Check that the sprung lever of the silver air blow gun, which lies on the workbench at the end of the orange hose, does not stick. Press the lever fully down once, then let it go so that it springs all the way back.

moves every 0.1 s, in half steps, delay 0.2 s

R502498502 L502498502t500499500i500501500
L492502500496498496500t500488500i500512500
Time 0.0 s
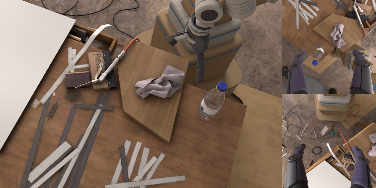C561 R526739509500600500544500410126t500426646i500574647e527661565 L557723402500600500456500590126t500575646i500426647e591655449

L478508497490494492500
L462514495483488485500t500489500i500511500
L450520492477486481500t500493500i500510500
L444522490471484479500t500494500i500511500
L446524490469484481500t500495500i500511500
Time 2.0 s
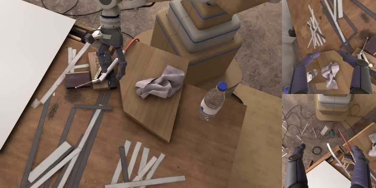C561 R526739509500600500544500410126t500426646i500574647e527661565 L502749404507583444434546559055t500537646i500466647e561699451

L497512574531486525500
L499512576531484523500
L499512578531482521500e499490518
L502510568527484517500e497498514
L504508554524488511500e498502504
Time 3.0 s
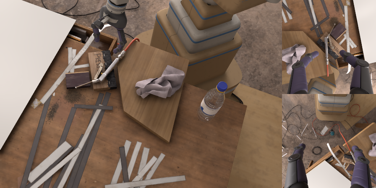C561 R526739509500600500544500410126t500426646i500574647e527661565 L497756433486596477415500552058t500538646i500463647e561692459

hold
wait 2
R502506500e486522493 L506506500e500510496
R502516500e474546487 L506518500e498522494
R502526500e471562485 L506528500e496536490
R502530500e478558487 L506532502e497542482
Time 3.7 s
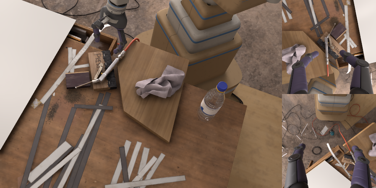C561 R526740509500600500544500410126t500426646i500574647e527662564 L498757433486597478415500552058t500538646i500463647e561692459

R502532502e488548492 L508530502e497542484
R504528502e496536496 L508528500e496534496
R504518502e500524498 L508520502e496520510
R504508500e500512498 Le498510512
L508502502500500500500
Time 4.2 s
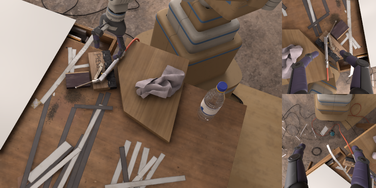C561 R526748509500600500544500410126t500426646i500574647e521675562 L498765433486597478415500552058t500538646i500463647e560702457

hold
hold
L506500500
hold
L506512496502500500500
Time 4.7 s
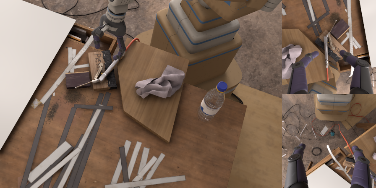C561 R526749509500600500544500410126t500426646i500574647e522676562 L498766433487597478415500552058t500538646i500463647e559703459

L504532492502500498500
L503552486504500498500
L503566484506500496500
L501566484506500496500
L501562486506500498500
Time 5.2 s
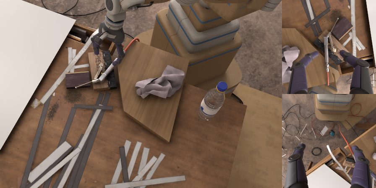C561 R526749509500600500544500410126t500426646i500574647e522676562 L497774431488597480415500552058t500538646i500463647e559706456

L500550490504500500500
L500540494
R502498502 L500528496
L502520498
L502510498
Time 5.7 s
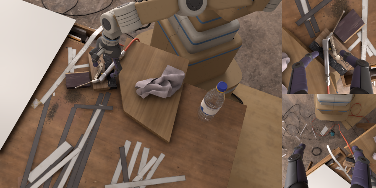C561 R526749509500600500544500410126t500426646i500574647e522676562 L496789428490598484415500552058t500538646i500463647e559715451

L504504500500500500500
hold
hold
hold
hold
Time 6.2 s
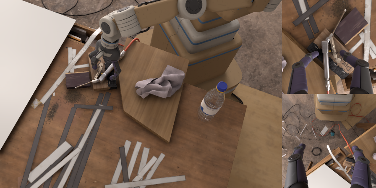C561 R526749509500600500544500410126t500426646i500574647e522676562 L496791427490598484415500552058t500538646i500463647e559718450

Lt500493500i500507500
Lt500488500i500512500
Lt500488500i500512500
Lt500487500i500513500
Lt500495499i500507498
Lt500486495i500522492
Lt500475488i500538481
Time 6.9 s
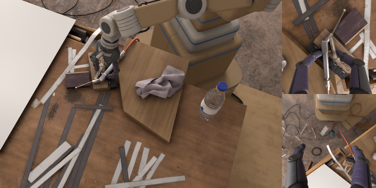C561 R526749509500600500544500410126t500426646i500574647e522676562 L496791427490598484415500552036t500527647i500474647e559718450

Lt500470485i500543476
Lt500474487i500538478
Lt500472487i500541477
hold
hold
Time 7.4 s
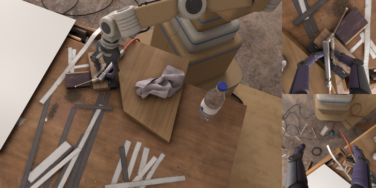C561 R526749509500600500544500410126t500426646i500574647e522676562 L496791427490598484415500552024t500520644i500480645e559718450

hold
hold
L506496502
hold
hold
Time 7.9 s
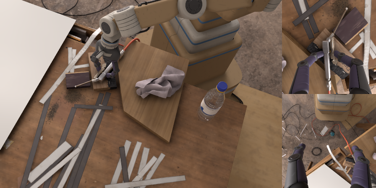C561 R526749509500600500544500410126t500426646i500574647e522676562 L496791427490598484415500552024t500519644i500479645e559718450

Lt500485494i500525489
Lt500499500i500503500
Lt500502500i500498500
Lt500504500i500496500
Lt500507500i500494499
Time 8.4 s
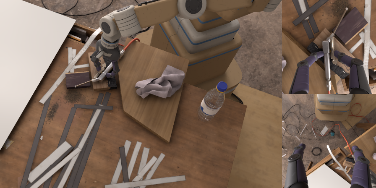C561 R526749509500600500544500410126t500426646i500574647e522676562 L496791427490598484415500552025t500520644i500479646e559718451

Lt500513500i500489499
Lt500515500i500488499
Lt500508500i500493500
Lt500502501
Lt500498501i500501501
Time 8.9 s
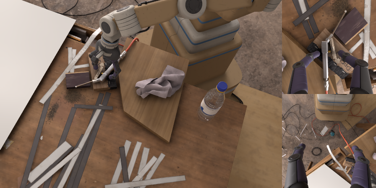C561 R526749509500600500544500410126t500426646i500574647e522676562 L496791427490598484415500552055t500536645i500465646e559718451

L506490502
L508474506
L510452510
L514428513
L515414515
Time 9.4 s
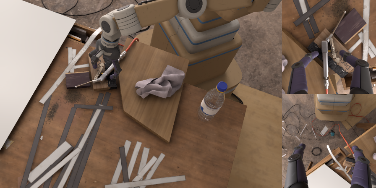C561 R526749509500600500544500410126t500426646i500574647e522676562 L496789428490598484415500552058t500537646i500463647e559716451

L517408517
L517412517
L515426515
L514446511
L510474506
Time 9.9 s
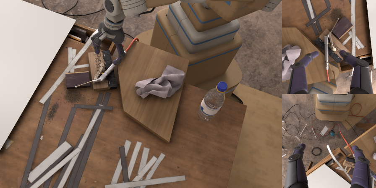C561 R526749509500600500544500410126t500426646i500574647e522676562 L498770431490598484415500552057t500537646i500463647e561702454

hold
L506500500
hold
hold
hold
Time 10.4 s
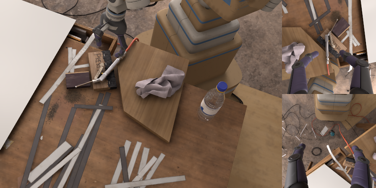C561 R526749509500600500544500410126t500426646i500574647e522676562 L499761432490598484415500552057t500537646i500463647e562698455

L508498502
L510496502
Le500506494
hold
L506500500
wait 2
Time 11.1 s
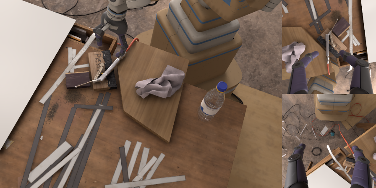C561 R526749509500600500544500410126t500426646i500574647e522676562 L500761433490598484415500552057t500537646i500463647e562698454

hold
hold
hold
hold
hold
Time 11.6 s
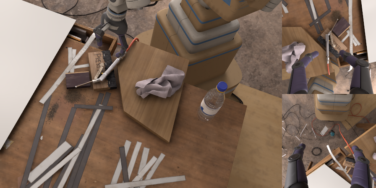C561 R526749509500600500544500410126t500426646i500574647e522676562 L500761432490598484415500552057t500537646i500463647e562698454

hold
hold
hold
hold
hold
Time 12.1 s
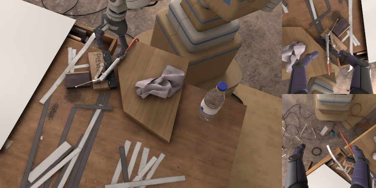C561 R526749509500600500544500410126t500426646i500574647e522676562 L500761432490598484415500552057t500537646i500463647e562698454

done
